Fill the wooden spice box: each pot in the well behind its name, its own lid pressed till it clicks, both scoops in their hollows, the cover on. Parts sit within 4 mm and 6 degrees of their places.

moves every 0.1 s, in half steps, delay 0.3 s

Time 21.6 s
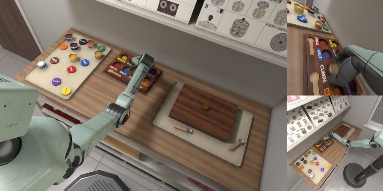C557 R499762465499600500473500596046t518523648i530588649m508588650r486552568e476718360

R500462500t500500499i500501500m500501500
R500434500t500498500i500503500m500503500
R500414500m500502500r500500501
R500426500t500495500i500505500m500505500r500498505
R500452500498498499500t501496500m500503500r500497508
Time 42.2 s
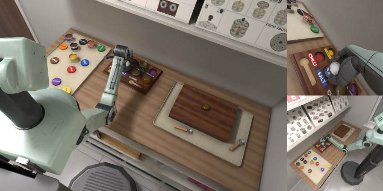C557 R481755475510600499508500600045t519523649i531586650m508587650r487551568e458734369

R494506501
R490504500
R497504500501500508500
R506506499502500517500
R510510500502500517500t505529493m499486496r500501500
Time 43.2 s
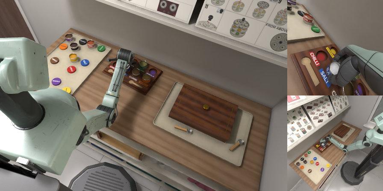C557 R481761475500600500508500600045t521523649i531586650m508586650r487551568e461735368

R500502500t501522495i499488497m500490497
Rt500508499i500496499m500497499
R498504499t500499500i500501500m500501500
hold
R500498500i500501500
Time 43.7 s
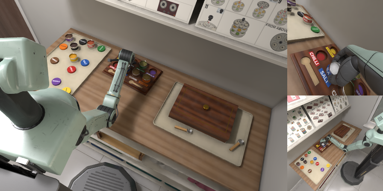C557 R481762475500600501508499600045t521522649i531586650m508586650r487552568e461735367

R500486500t500499500m500501500
R499474502t500498500i500503500m500503500
R493466502t500495500i499507500m500507500r500499503
R482466503t499499500i499503500m500503500r500498505
R457480509t499498500i500504500m500504500r500499506
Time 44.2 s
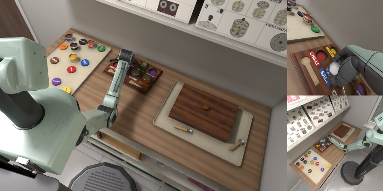C557 R481760475500600501508499600050t521520649i531589650m508589650r487552568e461735368

R432494515r500499506
R411500519r500499506
R400500523
R396498522r500499503
R396498522
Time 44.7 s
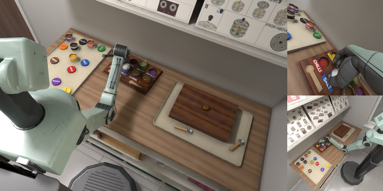C557 R470755478500600501508499600060t520517649i531595650m508595650r487549576e455734371

R397498523
R397498523
R396498522500500500500
R396500522
R394498523
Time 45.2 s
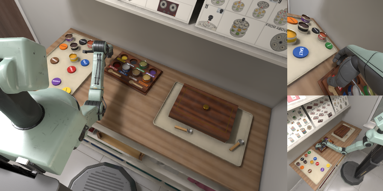C557 R441754484500600500509500600060t520516649i531595650m508596650r487548579e442731375

R396498522
R396498522
R399498522
R404498521
R415498520
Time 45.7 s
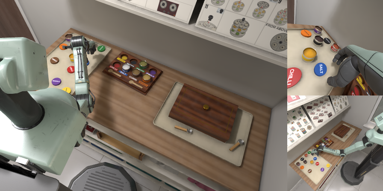C557 R411754491500600500509500600060t520516649i531595650m508596650r487548579e428724381

R439500513
R464500507
R485498503
R497498500
hold
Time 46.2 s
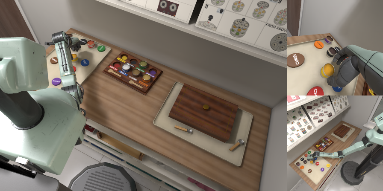C557 R389754495500600500509500600060t520516649i531595650m508596650r487548579e418716386

hold
hold
hold
hold
R502510501
R503522500498498499500t500502500i500498500m500498500
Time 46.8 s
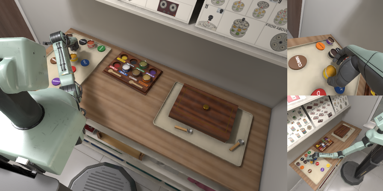C557 R388754496500600500509500600060t520516649i531595650m508596650r487548579e418716386

R501534498t500505500i500495500m500495500
R500538500i500495500
R500532500t500505500i500495500m501495500
R500520500t499504500i500495500m501495500
R500508500t499504500i500494500m500495500
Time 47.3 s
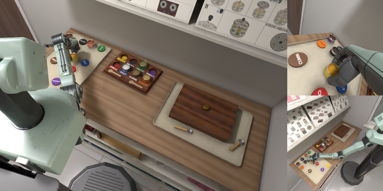C557 R388759496501600499508501600054t520519649i531592650m508592650r487548579e418717386

Rt500504499i500498499m500498499
Rt501515497i499494499m499494498r500501498
Rt502526494i498489497m499489496r500500496
Rt503528493i498487497m500487496
Rt503528493i498486497m500486496r500500497
Rr500500497
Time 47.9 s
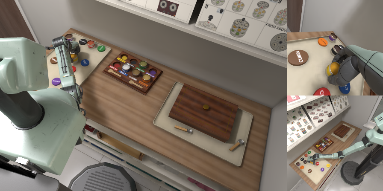C557 R388763496501600500508500600046t520523648i531587650m508589650r487549578e418718385

R500500500r500500497
R500498500r500501497
R500488500i499486497r500501497
R504474501
R526468503t502528493r500501497
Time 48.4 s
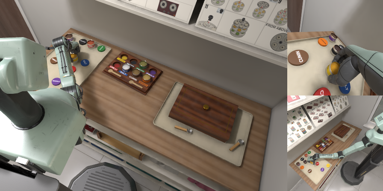C557 R388763496500600500508500600045t520524648i531587650m508588649r487548573e418718385

R552468505
R579476507
R598484512500500497500r500502499
R607490511498500496500
R607492511498502496500
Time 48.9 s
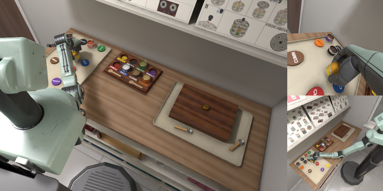C557 R396756497501600500508500600045t520524648i531587650m508588649r487550569e423719386

R605494512501502496500
R605496512501500496500
R607496511498500496500
R607496511498500496500
R607496511501500496500
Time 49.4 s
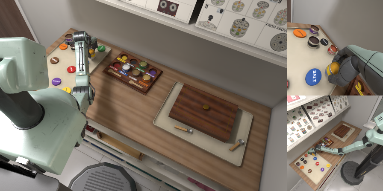C557 R426754500504600500508500600045t520524648i531587650m508588649r487552568e436720387

R607496511501500496500
R607496511501500496500
R604496511501500496500
R592498509
R573498507500500497500
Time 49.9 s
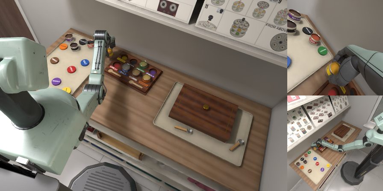C557 R456753503508600499508501600045t520524648i531587650m508588649r487552568e450716390

R545504505
R520512501
R506508499
hold
hold
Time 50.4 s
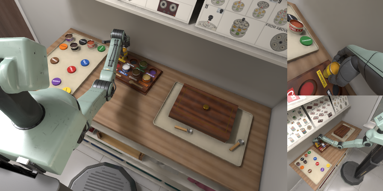C557 R476754505509600498508501600045t520524648i531587650m508588649r487552568e458713392

R500500500
hold
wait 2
R498508499
R498516499
R498516499
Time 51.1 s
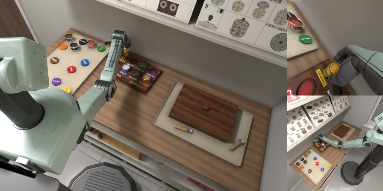C557 R476755505510600499508500600045t520524648i531587650m508588649r487552568e458713392

R499510502503500500500
R494506501
R493504499
R498504499499500507500
R506508499500500513500
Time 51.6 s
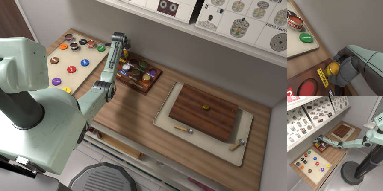C557 R475758505510600500508499600045t520524648i531587650m508588649r487552568e457714391

R508510499502500514500
R508512499501502511500
R506508499t504528493
hold
hold
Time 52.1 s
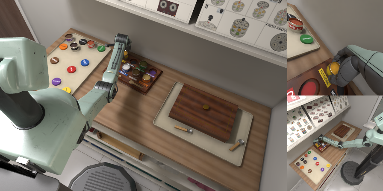C557 R476761505501600500508500600045t519524648i531587650m508588649r487552568e460714391

R500502500t502521496i498489498m500490497
R500504500t500507499i499496499m500497499
Rt499500500i500501500m500501500
R498496499t499500500
R500482500t500500499i500501500m500501500
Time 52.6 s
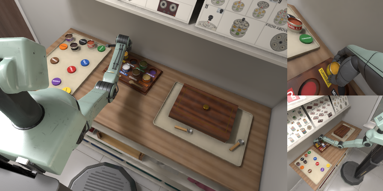C557 R476762505500600500509500600046t520523649i531587650m508588649r487552568e460714391

R500462500t500500499i500501500m500501500
R500432500t500498500i500503500m500503500
R501414498t500497500r500500501
R500424500t500495500i500505500m500505500r500498505
R500450500497498500500t500496500m500503500r500499506
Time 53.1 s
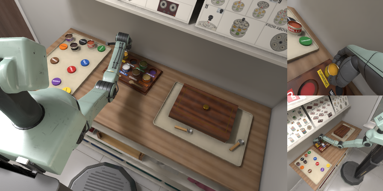C557 R476753505500600501509499600050t520521648i531590650m508591650r487552568e461713391

R500478500m500502500r500499506
R502492501i499502500r500499506
Rr500498505
Rr500498504
R500500500
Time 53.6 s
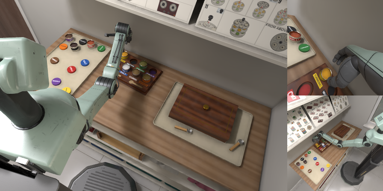C557 R476742505500600500508500600060t520516648i531595650m508595650r487550576e461709394

B495500503
B487500509
B477500515
B468499519
B461499524
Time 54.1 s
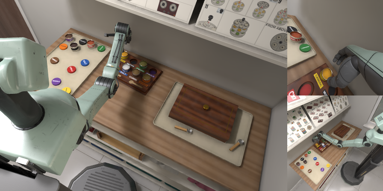C557 R473742504500600499507501600061t520516648i530596650m508595650r487548580e459709392

R497498498 B455499528
R498500499 B449499531
B444498535
B442498537
R497496498 B441498537
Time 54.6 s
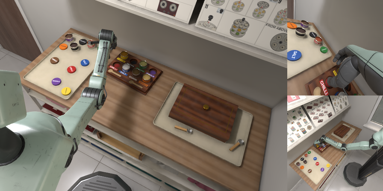C557 R447742483500600499497501600061t520516648i530596650m508595650r487548580e445709371

B441498536
B443498536
B447498533
B453499530
R502502501 B459499525
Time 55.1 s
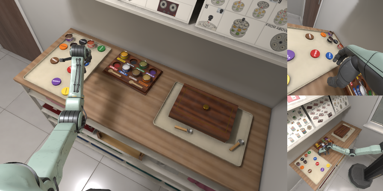C557 R413741450500600500482500598061t520516648i530596650m508595650r487548580e427709339

B466499522
B474499517
R502502504 B483500510
B492500504
B502500502
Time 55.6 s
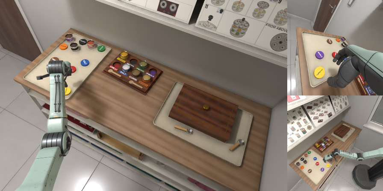C557 R393741426501600500473500596061t520516648i530596650m508595650r487548580e418709317

B511500503
B520500506
B528500508
B535500509
R500502503 B542500511
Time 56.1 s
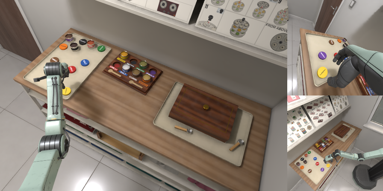C557 R392741428500600500472500596061t520516648i530596650m508595650r487548580e417709320

B549501512
B554501513
B557501511
B559501511
B560501512
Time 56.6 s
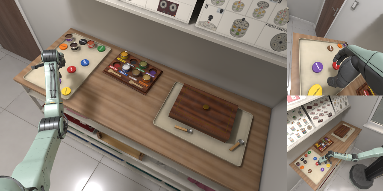C557 R380741451500600500468500595061t520516648i530596650m508595650r487548580e410709343

B560501512
B559501511
B556500511
B552500510
B546500511
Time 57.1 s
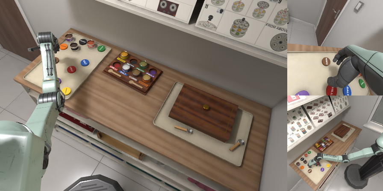C557 R364742481500600500464500593061t520516648i530596650m508595650r487548580e399709375

B540500510
B534500507
B526500506
B517500504
B509500502
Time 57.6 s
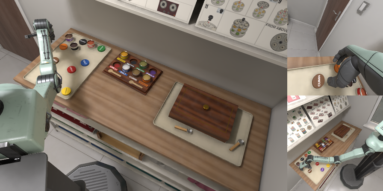C557 R352742503501600500461501592061t520516648i530596650m508595650r487548580e391709398

hold
hold
hold
hold
hold
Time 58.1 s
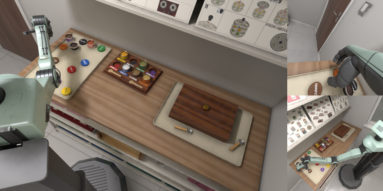C557 R349741507500600500460500592061t520516648i530596650m508595650r487548580e389709403

hold
hold
R512502504500502500500
R528508512500504500500
R555514524500512500500
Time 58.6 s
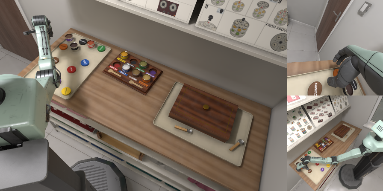C557 R350741507500600500460500592061t520516648i530596650m508595650r487548580e389709403

R576520533500520500500
R590524538502526501500
R593526541502528501500
R591528539500528500500
R579528535501524498500
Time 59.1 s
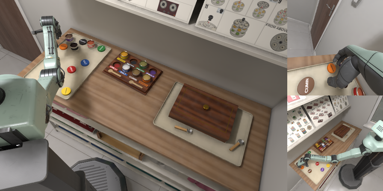C557 R366746514500600500473500596061t520516648i530596650m508595650r487548580e396708405

R555524524501516498500
R530518514
R511510506503502500500
hold
hold
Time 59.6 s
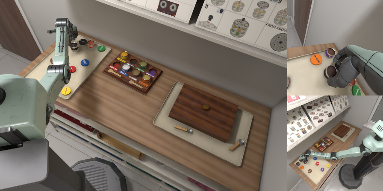C557 R384753522500600499491501600061t520516648i530596650m508595650r487548580e402704408

R500498500
hold
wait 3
R500510500
R499524502t500502500i500498500m500499500
R499534502t500506500i500495500m500495500
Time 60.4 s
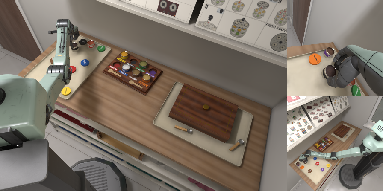C557 R385753523500600500491500600061t520516648i530596650m508595650r487548580e402705408

R500538500
R500532500i500495500m500495500
R500522500t500503500i500496500m500495500
Rt500498500i500496500
Ri500499500m500501500
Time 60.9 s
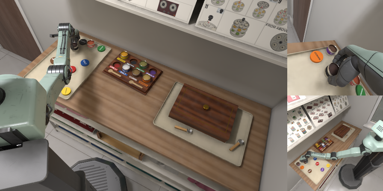C557 R385762523500600500491500600050t520521648i530591650m508590650r487548580e402705408

R500502497t500510499i500497500m500497499r500500499
R498500499t501521497i499492499m500491498r500500496
R500488500t502528494i499487497m500487496
R503474500m500487496r500500496
R518452497t502527494i499485497m500485496r500500497
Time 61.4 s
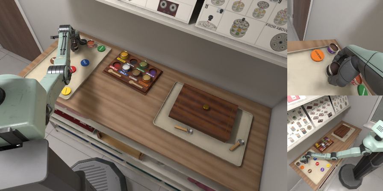C557 R384763523500600500491500600046t520523648i530588650m508588650r487548578e402706407

R536434490498500499500r500500497
R559436483500500497500r500501497
R580446479500500497500r500501497
R593464477
R600476474498500499500r500501497
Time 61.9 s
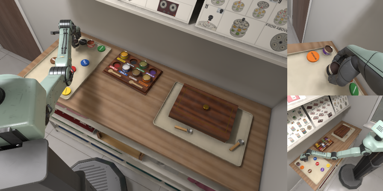C557 R392750521501600501491499600045t520523648i531587650m509587650r487549572e406708406

R601484473498500496500
R601490473
R601494473500500497500r500502499
R601498473500500497500
R601500473
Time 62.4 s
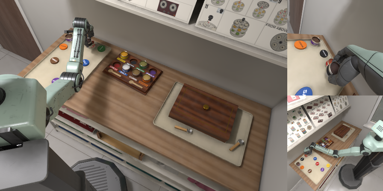C557 R419744514503600501492500600045t520523648i531587650m509587650r487550569e419714402

R602498474500500497500
R601500473498500496500
R601500473
R600500474500500497500
R600500474
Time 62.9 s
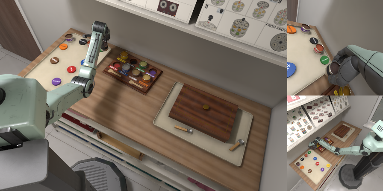C557 R448744506506600501491500600045t520523648i531587650m509587650r487552568e432716398

R598502473500500497500
R601506473501500496500
R598512473501500496500t503528494r500500499
R594518475
R572528480
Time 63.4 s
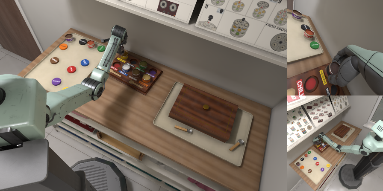C557 R476745499508600501491500600045t520523648i531587650m509587650r487552568e445715394

R548538487
R521538493
R504528498
R498516499
hold
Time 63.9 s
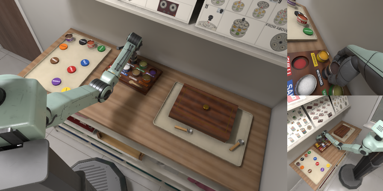C557 R493753494509600501491500600045t520523649i531587650m509587650r487552567e453714391

hold
hold
hold
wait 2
R500498500
hold
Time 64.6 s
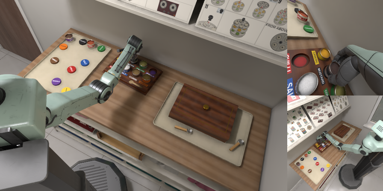C557 R493755494509600501491500600045t520523649i531587650m509587650r487552567e453714391

R499498502
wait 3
R500508500
R500516503
R500516503
R499510502
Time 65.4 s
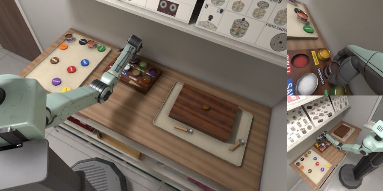C557 R493755494509600501491500600045t520523649i531587650m509587650r487552567e453714391

R496506499
R493504499
R497504500501500506500
R504506501500500513500
R507510501500500513500
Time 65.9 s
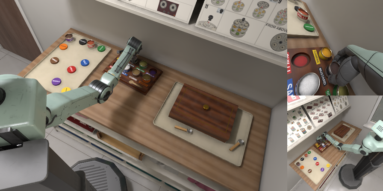C557 R492759495509600501491500600045t520523649i531587650m509587650r487552567e452715391

R507512501500500510500
R506506499
R501500498
hold
hold
